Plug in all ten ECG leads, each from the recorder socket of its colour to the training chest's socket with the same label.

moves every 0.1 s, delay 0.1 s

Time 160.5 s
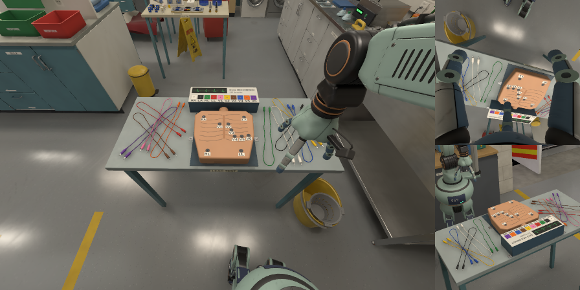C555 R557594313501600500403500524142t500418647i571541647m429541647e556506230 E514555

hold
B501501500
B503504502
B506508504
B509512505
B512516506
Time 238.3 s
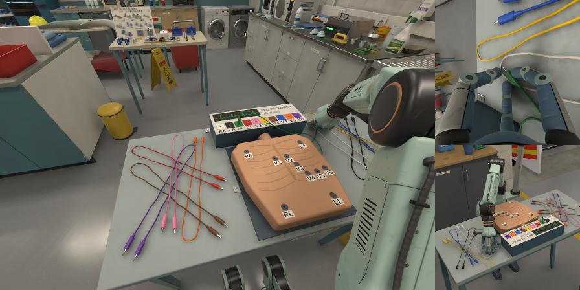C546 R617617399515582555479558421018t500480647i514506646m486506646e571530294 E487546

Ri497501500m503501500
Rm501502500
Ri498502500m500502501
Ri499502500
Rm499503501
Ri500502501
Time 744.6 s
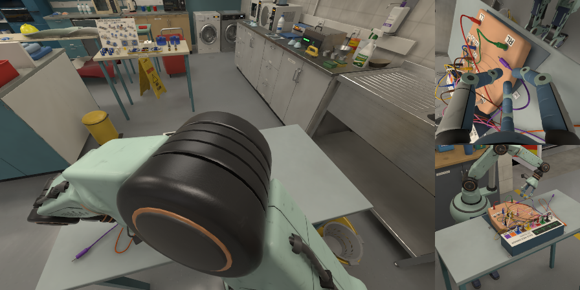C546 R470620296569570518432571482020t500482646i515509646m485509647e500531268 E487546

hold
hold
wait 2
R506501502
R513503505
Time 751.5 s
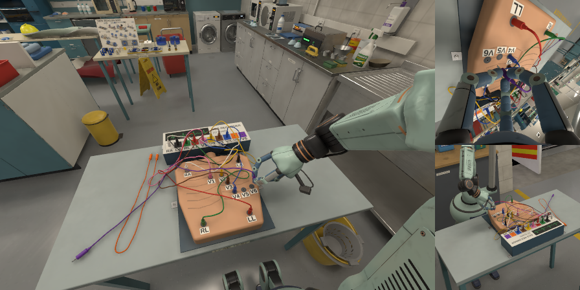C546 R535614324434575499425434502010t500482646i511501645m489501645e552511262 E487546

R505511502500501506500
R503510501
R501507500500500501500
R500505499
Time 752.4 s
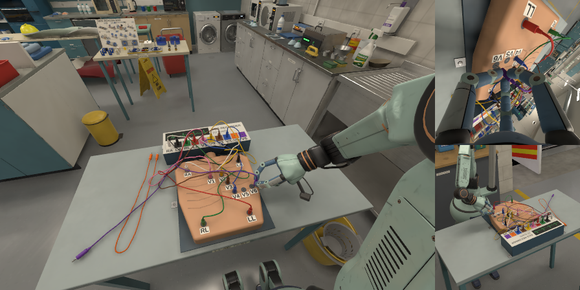C546 R537620325426568501432426504010t500482646i511501645m489501645e557514272 E487546

R500501501501500501500
R499502501501500502500
R499503501501500502500
R499503502501500502500
R498503502
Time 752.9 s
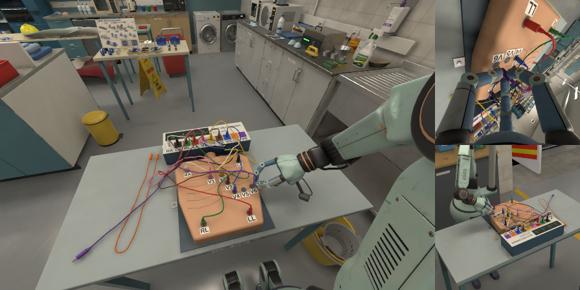C546 R537621325425566501434425502010t500482646i511501645m490501645e557515273 E487546

R498503502
R497503502
R497502502
R498502501
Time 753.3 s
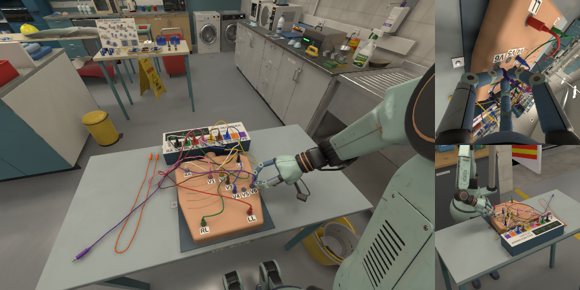C546 R536622326424565502435424502010t500482646i511501645m490501645e558515275 E487546

R498502501
R499503500
R500503500
R501504500
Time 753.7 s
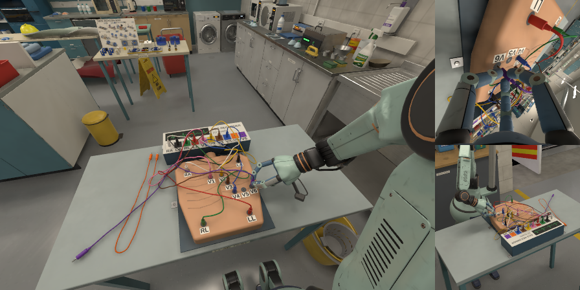C546 R535623326424565502435424502010t500482646i511501645m490501645e558516275 E487546

R501505500
R500505500
R500505500
hold
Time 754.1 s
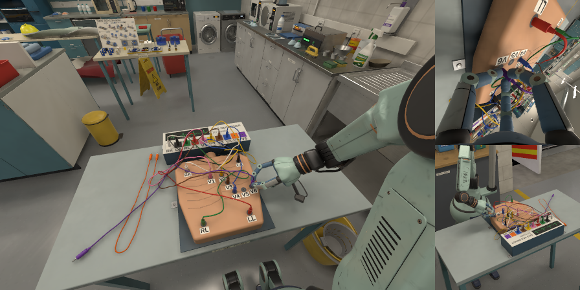C546 R535625326424565502435424502011t500482646i511502646m490502645e558516277 E487546

hold
hold
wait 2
R500501500500500499500i492498496m508499496
R499501500500500498500i499500500m501500500
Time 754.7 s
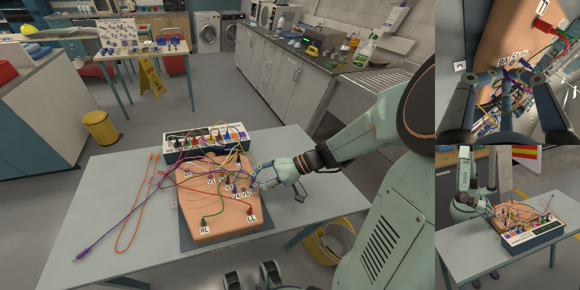C546 R535625326424565502435424502011t500482646i511503646m490503645e559516277 E487546

R498500501500500494500t500498500i502501500m498501500
R498498500500500490500t500496500i503502500m497502500
R498497499499500487500t500499500
R497496500499500484500
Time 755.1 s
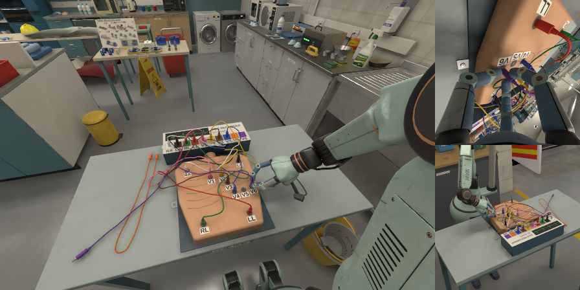C546 R535625326432573502427432503017t500479646i514505646m487504645e556515273 E487546

R497495500500499483500
R497495500500500483500i503502500m498502500
R497496500499500483500i503503500m497503500
R497496500499500483500
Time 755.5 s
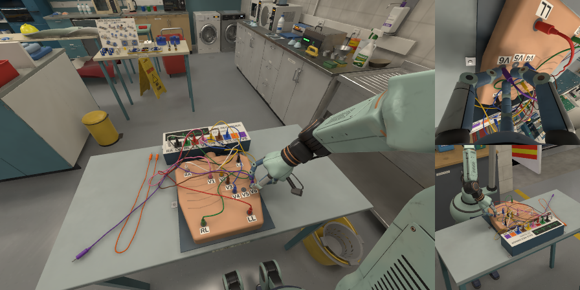C546 R534623326452588501412452503019t500480646i516506646m485506646e552511263 E487546

R497496500500500483500i501502500m498502501
R497496500500500483500i500502500m499502501
R497496500499500483500
R498497500499500484500
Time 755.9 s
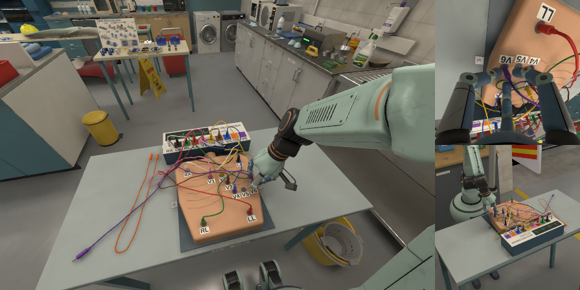C546 R534622326476597501403476503023t500480646i517509646m483509646e550510257 E487546

R498497500499500486500m500501500
R498497500500500488500
R499498500500500491500
R499499500500500494500
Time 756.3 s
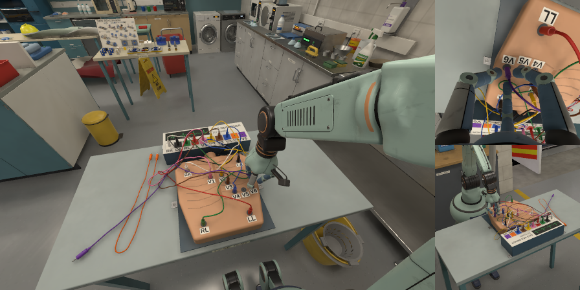C546 R534621326496600500400496503023t500480646i517510646m483510646e550510256 E487546

hold
hold
hold
R498500502t500505500i497498500m504498500
R496500503
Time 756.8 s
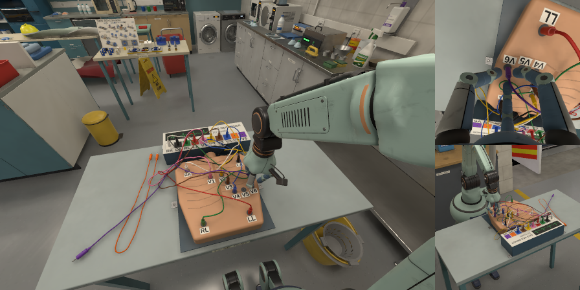C546 R534621326500600500400500503023t500480646i517510646m483510646e550510256 E487546

R497500502t500505500i497498500m504498500
Rt500505500i496498500m504498500
Rt500505500m504498500
Rt500505500i496498500m504498500
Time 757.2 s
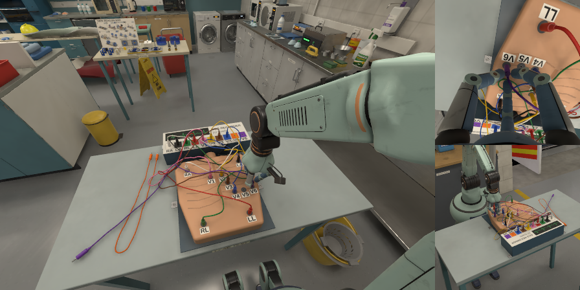C546 R532620327500600500400500503013t500487647i513507646m487507647e550510257 E487546

R501501500t500505500i496498500m504497500
R503501499t500499500i496498500m504497500
R504500499t500499500i501500500m504497500
R504501499m505497500
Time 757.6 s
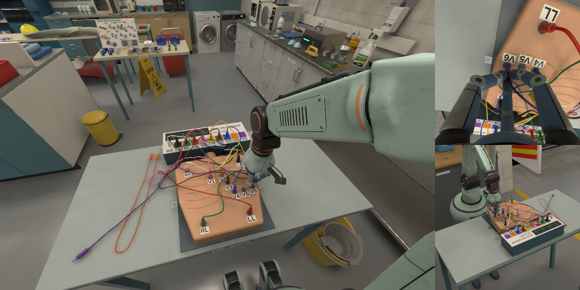C546 R533621327500600500400500503004t500491647i510507647m492505647e550510257 E487546

Rt500508497i492495496m508496495
R501501500t500513493i484491491m513493490
R500504500t500510496i488493494m509495493
R500507500t500510495i487493493m510495493
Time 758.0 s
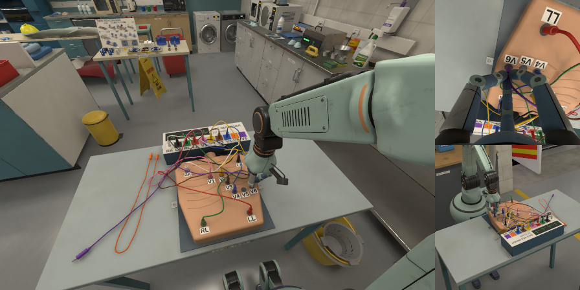C546 R534621327500600500400500503001t500492646i510506646m494503646e550510257 E487546

R500510500i486492492m511494493
R500512500t500510494i486491491m512493492
R500511500t500511494i485490491m513493491
R500512499
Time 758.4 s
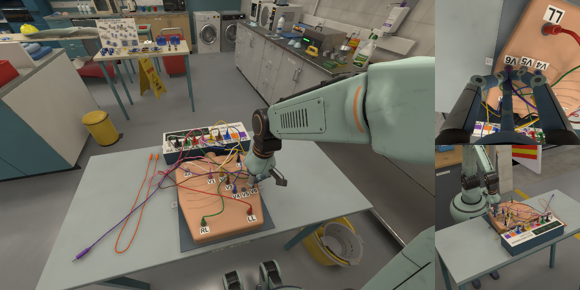C546 R534622327500600500400500503000t500493646i509507646m494503645e550510258 E487546

R501512499t500506497i491493496m508496496
Rt500504498i493495497m505497498
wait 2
R500507500
R499503500
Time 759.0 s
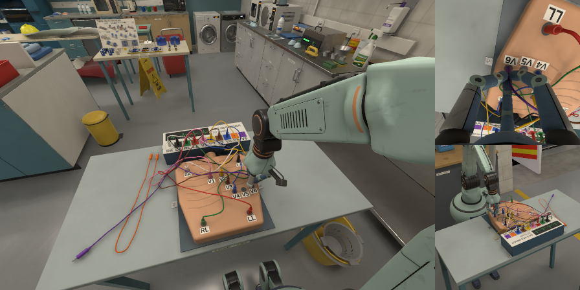C546 R534623328499600501400499503001t500493645i509507645m494503645e550510258 E487546

R499500500
R499498500t500506498m507497497
Rt500507497i491493495m508496495
Rt500508496i490493494m509496494
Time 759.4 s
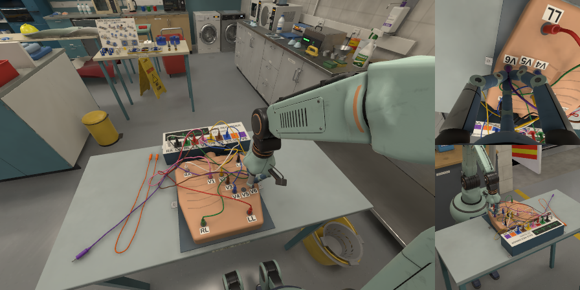C546 R534622327500600500400500503002t500492646i509506646m494503646e550510258 E487546

Rt500509496i488492494m510495494
Rt500510495i487492493m511495493
Ri486491492m512494493
Rt500511494i485491491m513493492
Rt500509495i487492492m511494493
R500499500t500502497i495496496m503499497
Rt500493499i503501499m494505500
Rt500490500i506503500m491507501
Rt500490501i507503500m490507501
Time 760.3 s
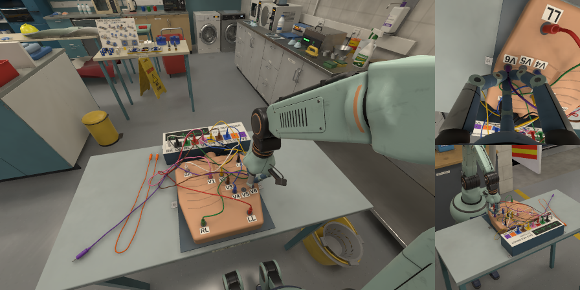C546 R533622327500600500400500503004t500490646i510506646m493503645e550510257 E487546

Rt500495501i505502501m494504501
Ri502501500
Rt500501500m500500501
R500499499
R500495499
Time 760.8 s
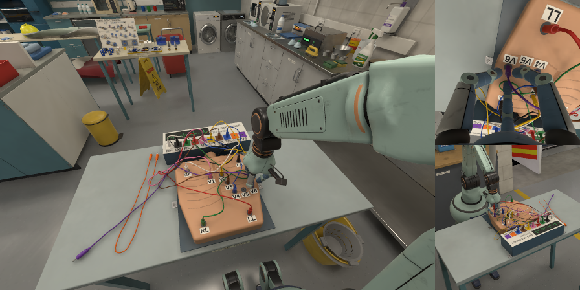C546 R533622327500600500400500503021t500481647i516509646m484510647e550510257 E487546

R497489499
R492481498
R484477495500502499500
R474478492499506498500
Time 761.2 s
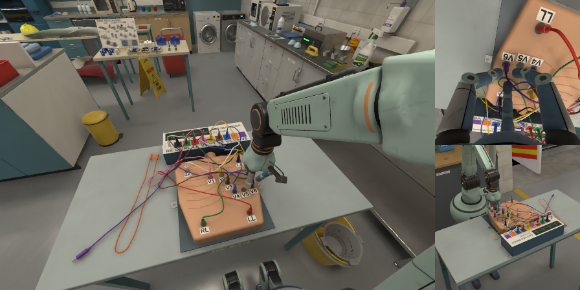C546 R532617327500600500400500503020t500482647i516509646m485509647e551509254 E487546

R468483490499511496500
R467489490499515495500
R468493490498517495500
R468495490498517495500
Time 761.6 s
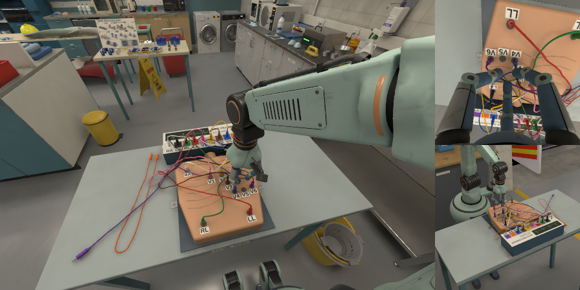C546 R520609323506600499402506518020t500482647i516509646m484509647e551509253 E487546

R468497491498517495500
R468498490497517495500
R467499490497517495500
R468500491497517495500
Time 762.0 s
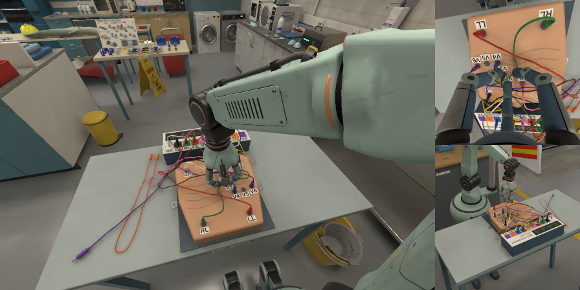C546 R506607318513599494411515542020t500482647i516509646m484509647e547511260 E487546

R468500491497518496500
R468501490496518496500
R468501490496517496500
R468502491495517496500
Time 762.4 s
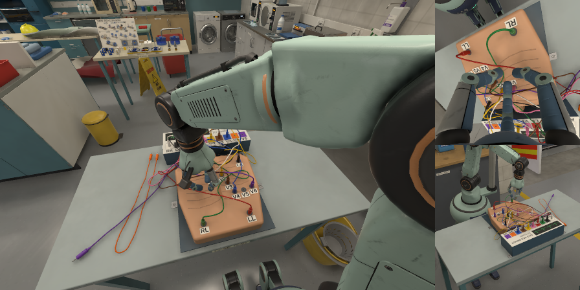C546 R492607314518597485426523563020t500482647i516509646m484509647e539514267 E487546

R468503491495517497500
R469503491495517497500
R468503490495517497500
R468504490495517497500
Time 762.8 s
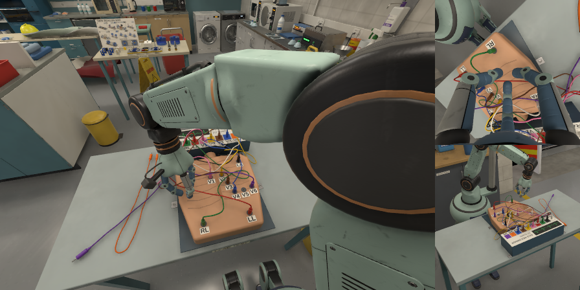C546 R478608309518595474446532578020t500482647i516509646m484509647e529518273 E487546

R469505491495517498500
R469505491494518499500
R469505490494518499500
R469505490494517499500
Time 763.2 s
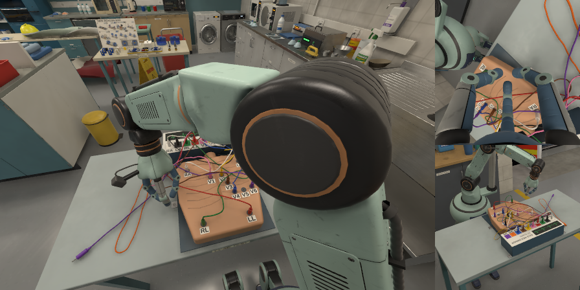C546 R464610305513592462469540586020t500482647i516509646m484509647e520524278 E487546

R469505491494517499500
R470506491494517499500
R470507491495517500500
R470508491495517501500
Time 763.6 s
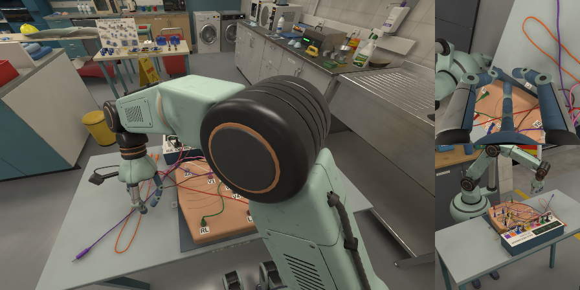C546 R450612300505588452493548587020t500482647i516509646m484509647e513529282 E487546

R470508490494518501500
R470509490494518501500
R471509491494517502500
R471510491494517502500
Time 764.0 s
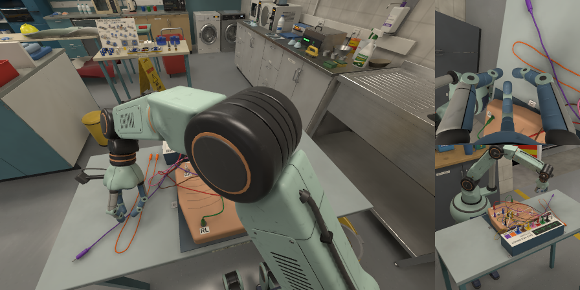C546 R436616295491583446515555582020t500482647i516509646m485509647e509533283 E487546

R471512491495518502500
R472514491495518503500
R474515491495517503500
R475517491495517504500
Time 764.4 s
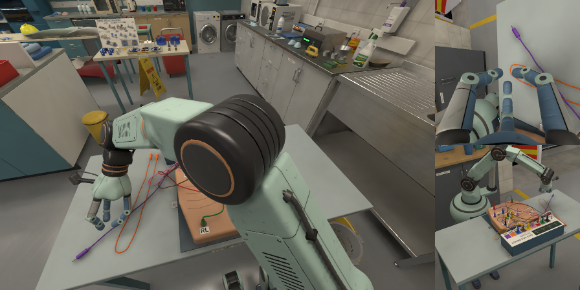C546 R423621291474578443534562571020t500482647i516509646m485509647e506535284 E487546

R479520492496517504500
R484521494496515503500
R490520496497512503500
R494518498498508502500
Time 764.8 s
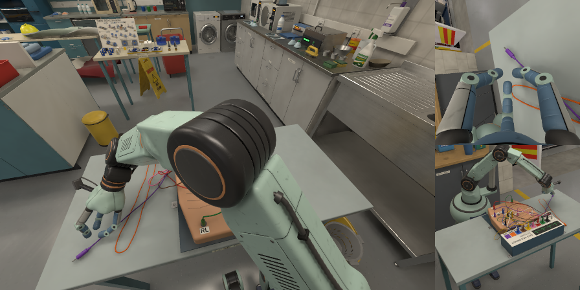C546 R413629288457573446546569556020t500482647i516509646m485509647e503537284 E487546

R498513499499505501500
R499509500
R500505500
hold
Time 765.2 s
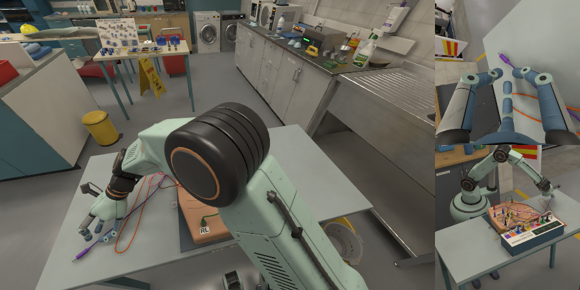C546 R411635287451571449549571551020t500482647i516509646m485509647e502539285 E487546

hold
hold
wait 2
R495501496500499500500
R489503490
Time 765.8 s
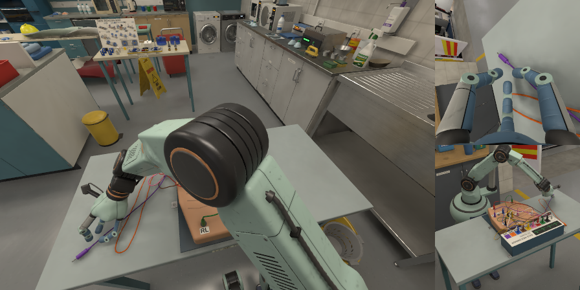C546 R411635287451571449549571551020t500482647i516509646m485509647e502539285 E487546

R483506485500499500500
R481508484501498500500
R485511486
R489512489
